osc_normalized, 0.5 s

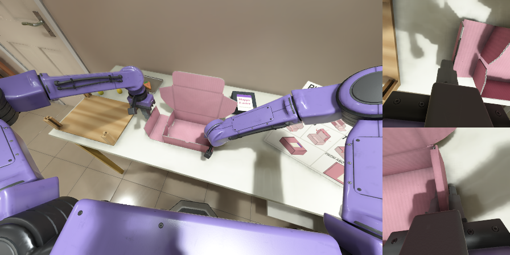R 480 -64 24, 48 -7 -87, -14 -99 0, 13. L 510 265 92, 0 0 -100, -14 -99 0, 0. Base. Head 7 56. Camera 119 8 617, 55 7 -83, 12 -99 0

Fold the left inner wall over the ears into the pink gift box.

[0.000, 0.000, 0.000, 0.000, 0.000, 0.000, 0.86, 0.036, 0.286, -0.152, -0.173, 0.028, -0.002, 1.00, 0.000, 0.000, 0.000, 0.000, 0.000]
